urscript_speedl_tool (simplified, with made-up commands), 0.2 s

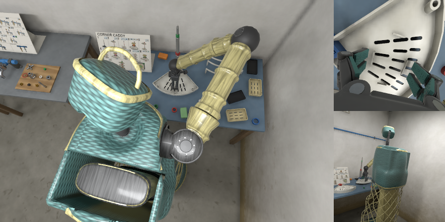R -8 1229 695, 1 100 4, -14 4 -99, 104. Base. Camera 1297, -6 94 35, 100 6 0

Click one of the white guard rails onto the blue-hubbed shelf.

speedl(in_tool([0.007, 0.000, -0.100, 0.00, 0.00, 0.00]), a=5)
rq_move(19)
set_base([0.000, 0.000, 0.00])
